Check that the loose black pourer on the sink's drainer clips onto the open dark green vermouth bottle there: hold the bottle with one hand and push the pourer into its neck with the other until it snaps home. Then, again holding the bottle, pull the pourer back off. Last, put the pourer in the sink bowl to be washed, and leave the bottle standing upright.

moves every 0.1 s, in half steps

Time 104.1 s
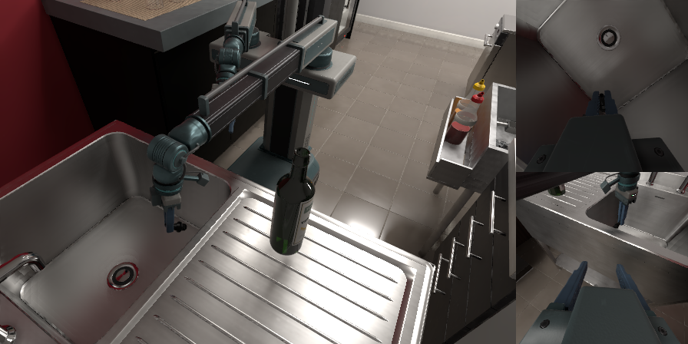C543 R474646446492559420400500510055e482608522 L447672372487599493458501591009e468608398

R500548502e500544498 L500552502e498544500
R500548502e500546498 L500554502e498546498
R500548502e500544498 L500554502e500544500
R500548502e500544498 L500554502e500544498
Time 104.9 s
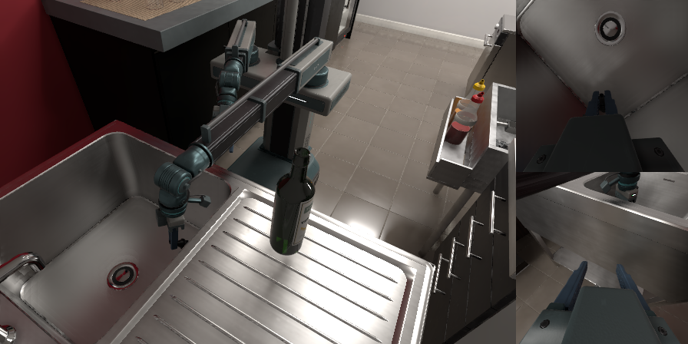C543 R474666447492559420400500510055e482628522 L447692372487599493458501591009e468628398

R500546502e500544500 L502552502e500544500
R500540502e500544502 L500546502e502544500
R500534502e500544504 L500538502e502544502
R500526502e500532502 L500528502e502532502
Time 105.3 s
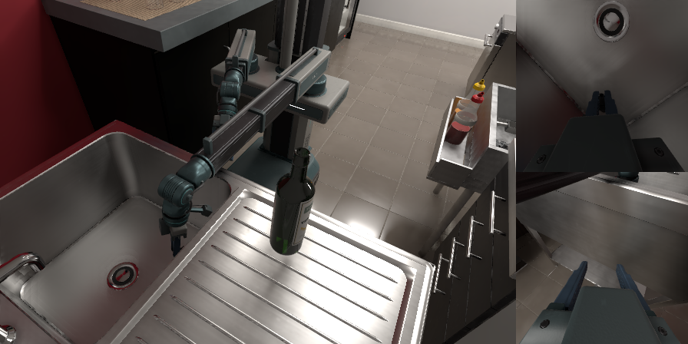C543 R474674447492558419400500510055e482638522 L447700372486599493458501591009e468638399

R502516502e500522500 L500516500e500522500
R502508502e500512500 L500508500e500512500
hold
hold
hold
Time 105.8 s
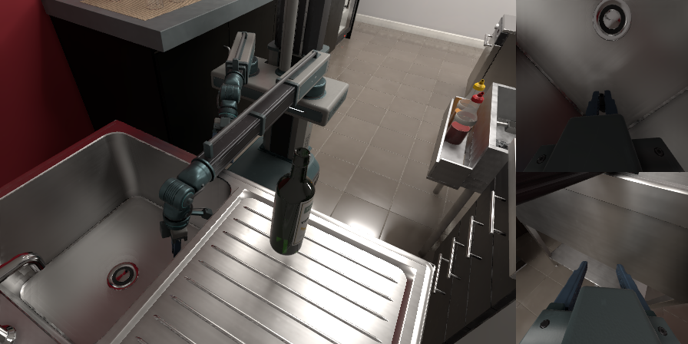C543 R474677447492557419400500510055e482641523 L447703372486599493458501591009e468641399

L500496502500500500521
hold
hold
hold
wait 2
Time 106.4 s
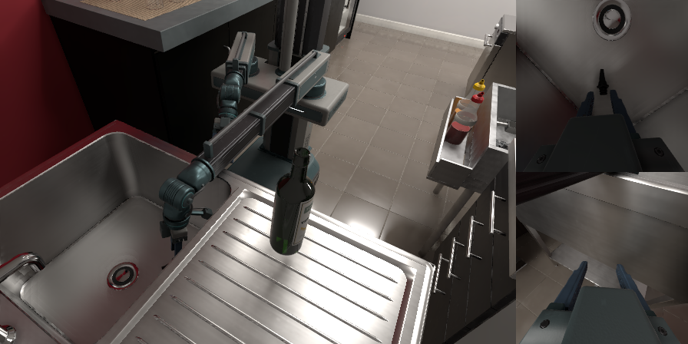C543 R474677447492557419400500510055e482641523 L447703372486599493458501591030e468641399

hold
hold
hold
hold
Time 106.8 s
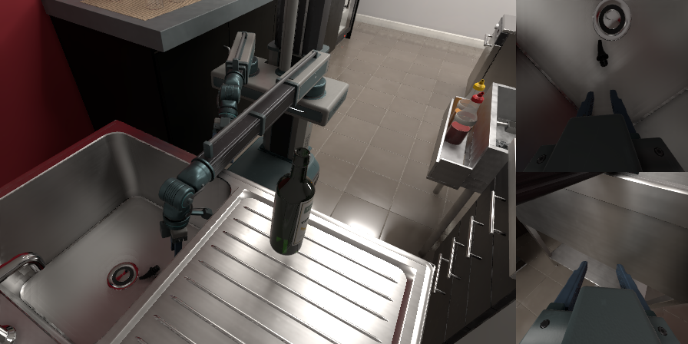C543 R474677447492557419400500510055e482641523 L447703372486599493458501591030e468641399

L502496500
hold
hold
hold
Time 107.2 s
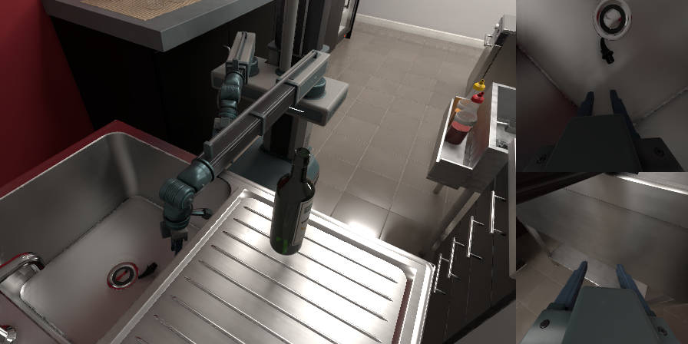C543 R474677447492557419400500510055e482641523 L447703371486599493458501591030e468641398

hold
hold
R500492502 L500490500
R500482500e498486498 L500482500e500486500
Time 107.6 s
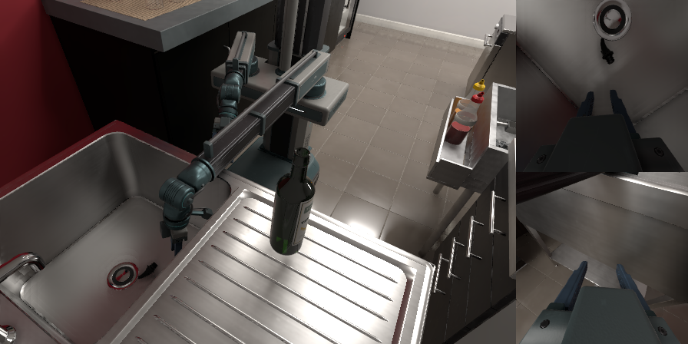C543 R474676447492558419400500510055e482640523 L447702371486599493458501591030e468640398

R500470502e498474498 L500470502e500474500
R500462502e498466500 L500460502e500466502
R500452502e500458500 L500452502e500458502
R500446502e500456502 L500444502e502456502
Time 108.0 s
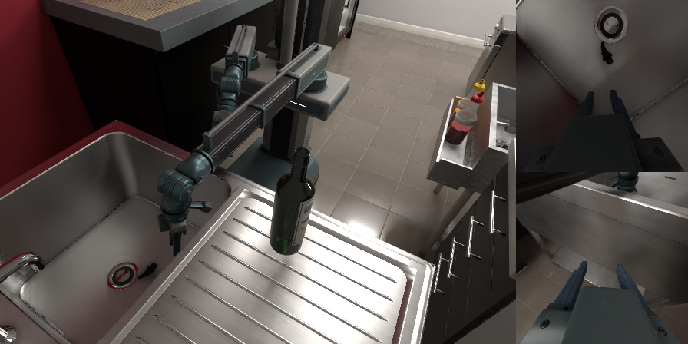C543 R474668447492557418400500510055e482633523 L447694371486599493458501591030e468633398

R500438502e501454506 L500436502e504454503
R500438502e500454504 L500436502e504454503
R500444500e500456500 L500440502e502456500
R500446500e500456500 L500438500e500456500
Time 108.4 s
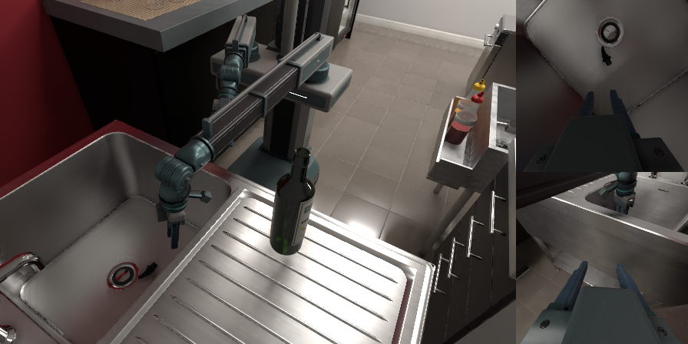C543 R474657446492556418400500510055e482623523 L447684371485599492458501591030e469623399

R500446502e500456500 L500438500e500456500
R500448504e500456500 L502440502e500456502
R500448502e500456500 L502440502e500456502
R500446502e500454500 L500440502e500454502
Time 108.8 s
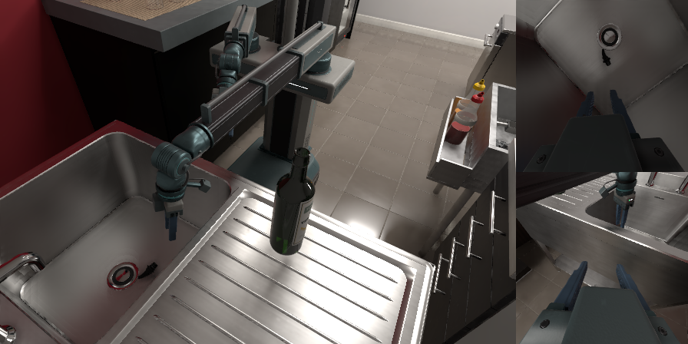C543 R474648447492556418400500510055e482613523 L447674371486599492458501591030e469613399

R500444502e500456502 L500438502e500456502
R500444502e500454500 L500438502e500454502
R500446502e500456500 L500438502e500456500
R500446502e500456500 L500438502e500456500
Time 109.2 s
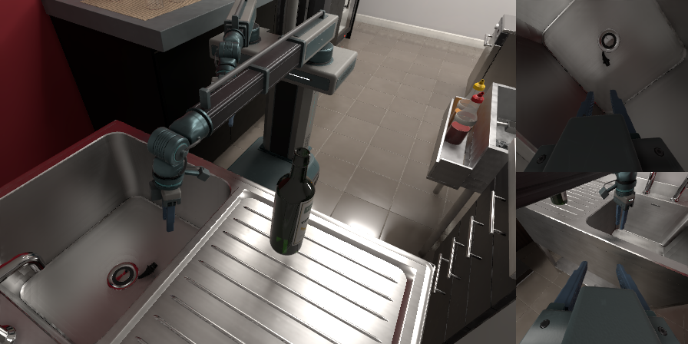C543 R474637447492556418400500510055e482603523 L447664371485599492458501591030e469603399

R502444502e500454500 L500436502e500454502
R502446502e500456500 L500438502e500456500
R500448502e500456498 L500440502e500456500
R500448502e498456500 L500440502e500456500
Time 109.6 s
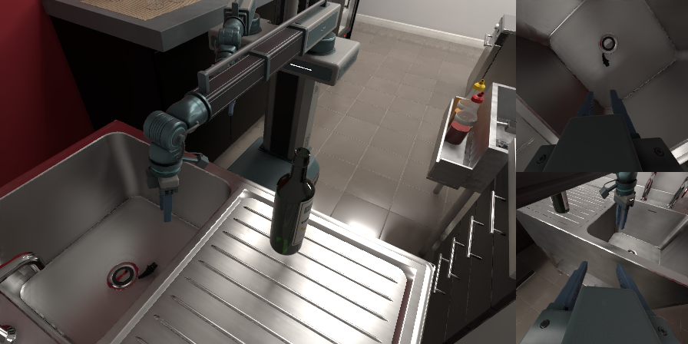C543 R474628447492556418400500510055e482593523 L447654371486599492458501591030e469593399

R500444502e500454500 L500438502e500454500
R500448502e500456498 L500442502e500456500
R500456502e499456494 L500448502e498456498
R500466500e499464494 L500460500e496464499
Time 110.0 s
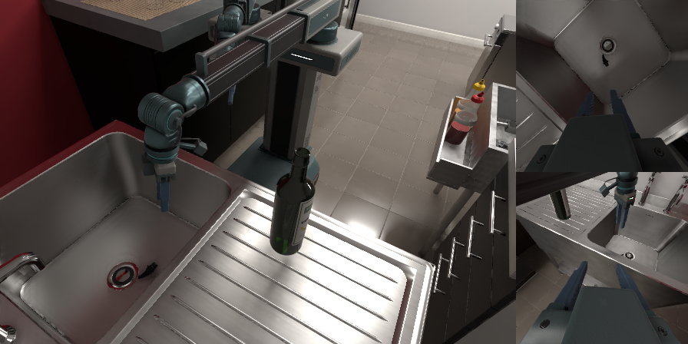C543 R474618447492557418400500510055e482583523 L447644371486599493458501591030e469583399

R500478500e500480496 L500476500e498480498
R500492502
hold
hold
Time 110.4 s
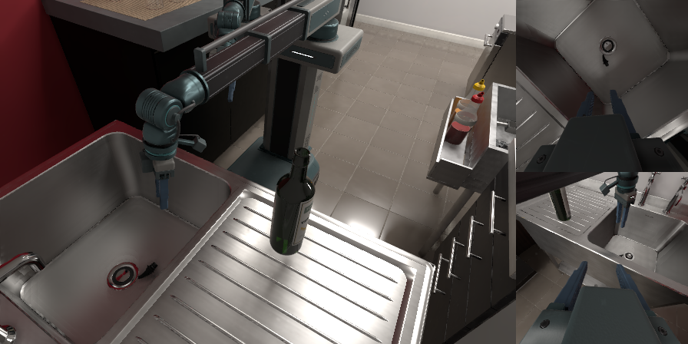C543 R474617447492558419400500510055e482581523 L447643371486599493458501591030e468581398

hold
hold
hold
hold
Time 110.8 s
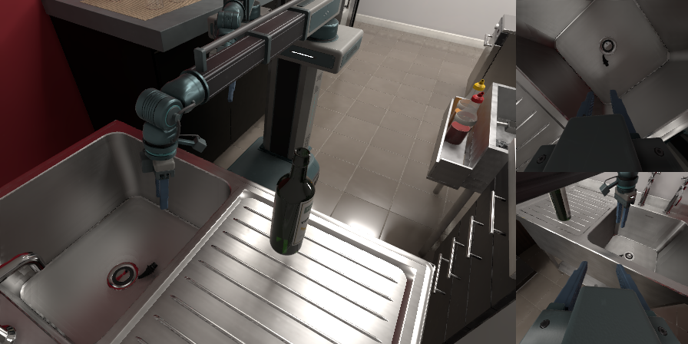C543 R474617447492557419400500510055e482581523 L447643371486599493458501591030e468581398

hold
hold
hold
hold
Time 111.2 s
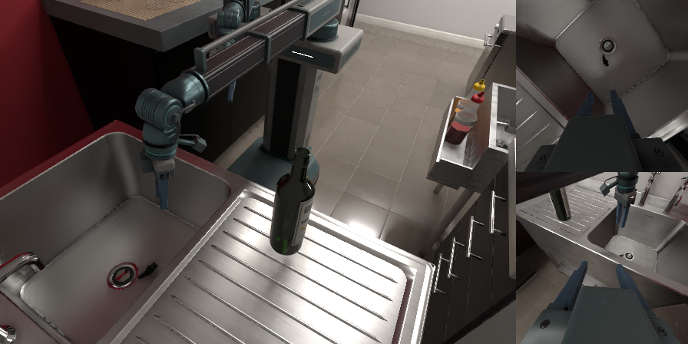C543 R474617447492557419400500510055e482581523 L447643371486599493458501591030e468581398

done
